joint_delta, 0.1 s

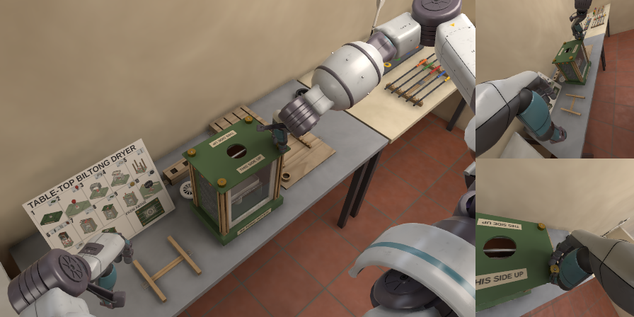R joints 109 34 -116 120 58 -91 129, 595 -109 298, -1 0 -100, 77 -64 0, 13, tips 18 42 153, 35 75 154, 8 77 154. L joints 55 105 -50 114 122 -54 -41, 457 520 439, 0 0 -100, -70 71 0, 77, tips 21 -9 154, 30 -106 155, 6 -107 154. Torso joints 564. Base. Camera 11 572 1241, 50 -43 -75, -65 -76 0

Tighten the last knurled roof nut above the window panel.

R499499501498503498503487t503505499i499498499m500498499 L500499500500499500501500t500500500i500500500m500500500 B500500500
